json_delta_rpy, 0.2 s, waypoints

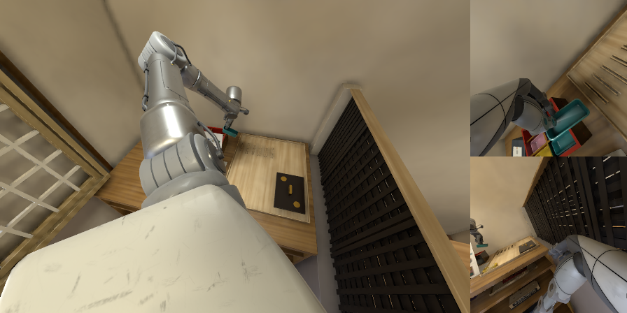R 138 -164 125, 0 85 -52, 99 8 14, 104, tips 9 -10 133, 25 112 135, 6 113 135, -11 113 131. L 371 774 184, -40 -1 -92, -57 -78 26, 0, tips 17 -42 134, 25 -56 134, 6 -55 132, -11 -43 71. Base. Head 64 48. Camera 85 74 766, 29 60 -75, 90 -43 0

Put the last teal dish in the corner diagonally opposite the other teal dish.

{"right": {"position": {"x": -0.9, "y": 0.1, "z": 0.2}, "rotation": {"roll": 0.2, "pitch": 0.3, "yaw": 0.4}, "thumb": {"thumb_x": 0.0, "thumb_y": 0.1, "thumb_z": 0.0}, "index": {"index_x": 0.1, "index_y": -0.1, "index_z": 0.0}, "middle": {"middle_x": 0.1, "middle_y": 0.0, "middle_z": 0.0}, "ring": {"ring_x": 0.0, "ring_y": -0.1, "ring_z": 0.0}}, "left": {"position": {"x": -82.4, "y": 128.5, "z": 0.0}, "rotation": {"roll": 4.8, "pitch": 6.0, "yaw": -0.7}, "thumb": {"thumb_x": 2.5, "thumb_y": -12.5, "thumb_z": -4.1}, "index": {"index_x": -1.3, "index_y": 6.3, "index_z": -2.7}, "middle": {"middle_x": -0.3, "middle_y": 5.3, "middle_z": -2.7}, "ring": {"ring_x": -0.5, "ring_y": -0.3, "ring_z": -0.1}}, "base": {"forward": -0.2, "left": 0.1, "turn_left": 0.0}, "head": {"pan": -0.4, "tilt": -0.1}}
